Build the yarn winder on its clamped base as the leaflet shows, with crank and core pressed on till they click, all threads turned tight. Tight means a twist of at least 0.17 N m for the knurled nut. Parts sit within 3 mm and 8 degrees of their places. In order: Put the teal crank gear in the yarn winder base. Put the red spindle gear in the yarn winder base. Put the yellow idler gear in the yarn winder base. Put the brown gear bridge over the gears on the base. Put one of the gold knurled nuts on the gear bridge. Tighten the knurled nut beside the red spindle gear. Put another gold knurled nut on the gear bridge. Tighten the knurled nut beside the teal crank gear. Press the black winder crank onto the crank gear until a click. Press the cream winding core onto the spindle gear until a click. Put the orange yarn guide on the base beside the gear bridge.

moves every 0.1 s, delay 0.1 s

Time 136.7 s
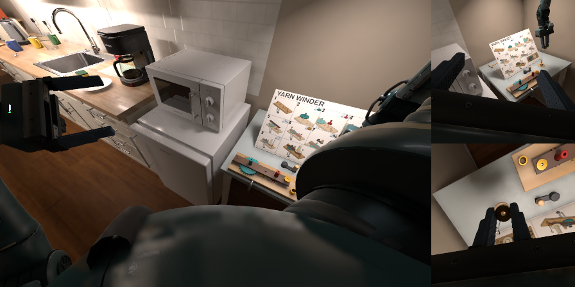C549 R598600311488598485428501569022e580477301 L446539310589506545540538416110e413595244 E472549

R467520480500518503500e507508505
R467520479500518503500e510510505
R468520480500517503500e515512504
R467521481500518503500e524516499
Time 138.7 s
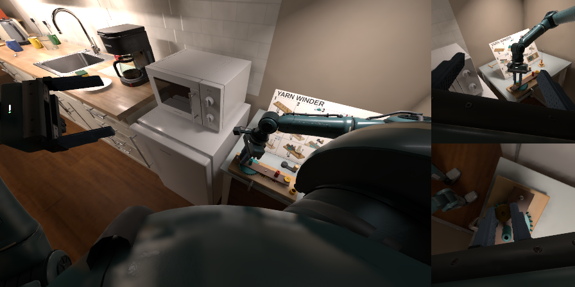C549 R526629342469595497493501600022e608557307 L446539310589506545540538416110e414595243 E472549

R492501513
hold
hold
hold
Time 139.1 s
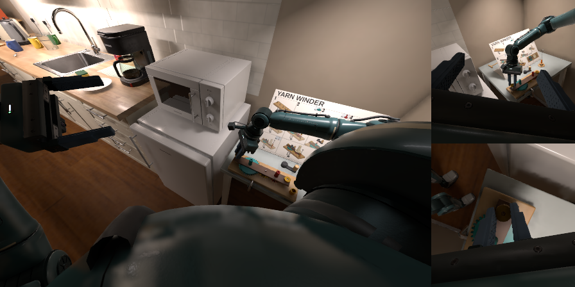C549 R523629347469595498493500600022e603563310 L446539310589506545540538416110e414595243 E472549

hold
R500501500
R500502502
R499504503
R499505503
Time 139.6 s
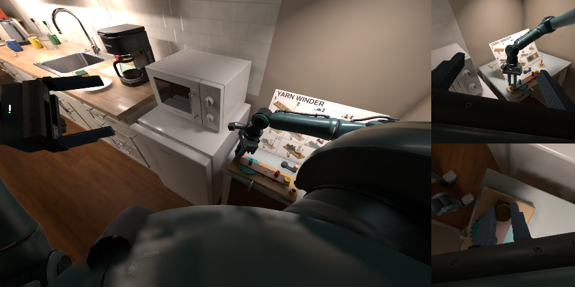C549 R523630347469595498493500600022e603563310 L446539310589506545540538416110e414595243 E472549

R500505501
R501505500
R500506500
R500500500
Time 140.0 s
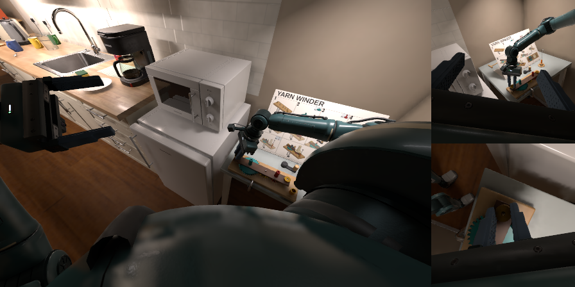C549 R523632348469595498493500600022e602564310 L446539310589506545540538416110e414595244 E472549

hold
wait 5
R500501501
R500502501
R500504501
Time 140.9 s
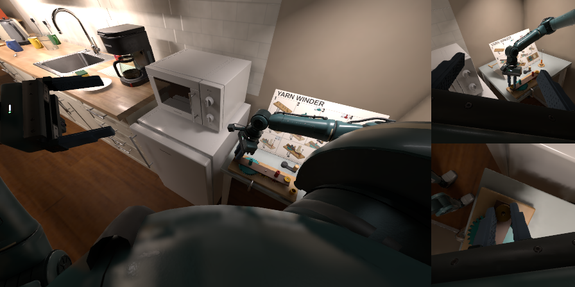C549 R523632348469595498493500600022e602564310 L446539310589506545540538416110e414595244 E472549

hold
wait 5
R500503501
R500503500
hold
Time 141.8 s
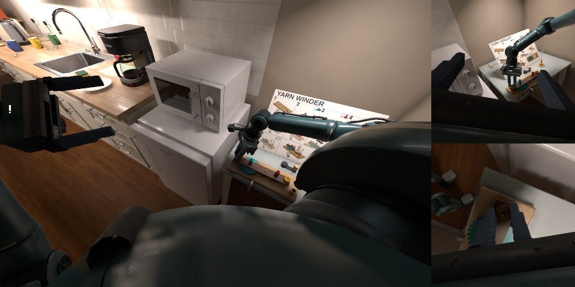C549 R523632348470595498493500600022e602564310 L446539310589506545540538416110e414595244 E472549

hold
R500501500
R500502500
R500503500
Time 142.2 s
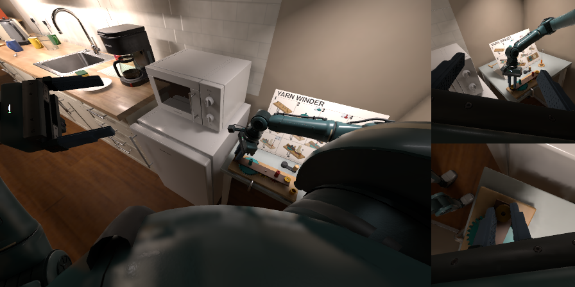C549 R523633348469595498493500600022e602564310 L446539310589506545540538416110e414595244 E472549

R500504500
hold
R500505500
R500505500499500500500
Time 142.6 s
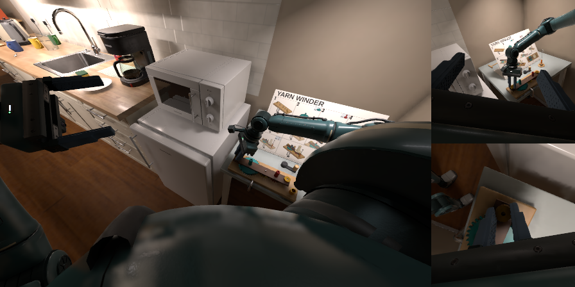C549 R523633348469595498493500600022e602564310 L446539310589506545540538416110e414595244 E472549

hold
R501504499
hold
R501504499499500499500
R500500500500500500500
hold
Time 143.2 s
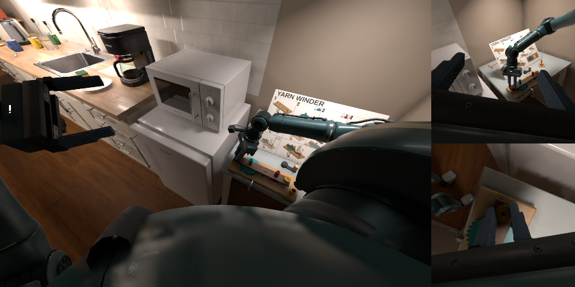C549 R523633348469595498493500600022e602564310 L446539310589506545540538416110e414595244 E472549

hold
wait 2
R500500500500500500514
hold
hold
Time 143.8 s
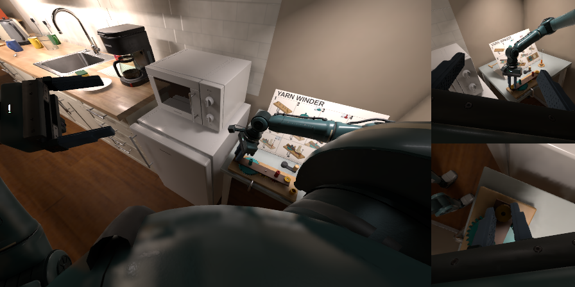C549 R523633348469595498493500600029e602564310 L446539310589506545540538416110e414595243 E472549

hold
R500501500500500499500
R501501500500500496500
R501500501500500492500
